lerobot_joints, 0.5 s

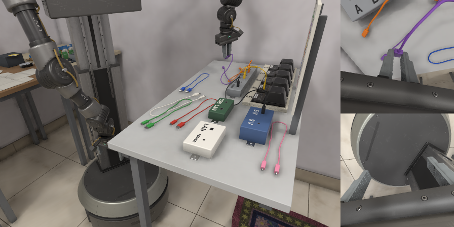R joints 21 -3 -123 38 -27 -16 8, 130 -70 506, -20 6 -98, -76 -64 11, 110. L joints 30 99 -81 114 -46 -21 -85, 177 631 907, -7 18 -98, -14 -97 -17, 15. Torso joints 856. Base. Camera 1084 -253 1239, -76 43 -48, 51 86 -4
{"right_j1.pos": 21.4, "right_j2.pos": -3.1, "right_j3.pos": -123.4, "right_j4.pos": 38.4, "right_j5.pos": -27.3, "right_j6.pos": -16.1, "right_j7.pos": 8.4, "right_grip.pos": 100, "left_j1.pos": 30.0, "left_j2.pos": 99.1, "left_j3.pos": -81.4, "left_j4.pos": 114.5, "left_j5.pos": -45.9, "left_j6.pos": -20.7, "left_j7.pos": -85.3, "left_grip.pos": 13, "t1.pos": 856.0, "forward.pos": 0.0, "left.pos": 0.0, "turn_left.pos": 0.0}

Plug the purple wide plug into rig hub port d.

{"right_j1.pos": 21.4, "right_j2.pos": -3.1, "right_j3.pos": -123.4, "right_j4.pos": 38.4, "right_j5.pos": -27.3, "right_j6.pos": -16.1, "right_j7.pos": 8.4, "right_grip.pos": 100, "left_j1.pos": 29.5, "left_j2.pos": 100.9, "left_j3.pos": -94.3, "left_j4.pos": 119.2, "left_j5.pos": -2.6, "left_j6.pos": -31.9, "left_j7.pos": -84.2, "left_grip.pos": 0, "t1.pos": 855.9, "forward.pos": 0.0, "left.pos": 0.0, "turn_left.pos": 0.0}
